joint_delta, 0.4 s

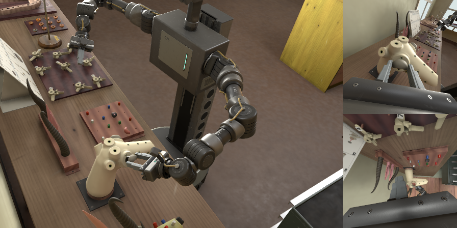R joints 87 85 -83 131 -34 5 70, 478 -300 182, 54 67 -51, -84 46 -30, 0. L joints 105 52 -113 61 -27 66 -115, 668 362 226, 22 -88 -42, -97 -25 0, 41. Torso joints 647. Base. Camera 1166 901 1162, -56 -46 -68, -72 68 13

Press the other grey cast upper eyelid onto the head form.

R500500500500500500500501 L496505515528497465514491 B500500500
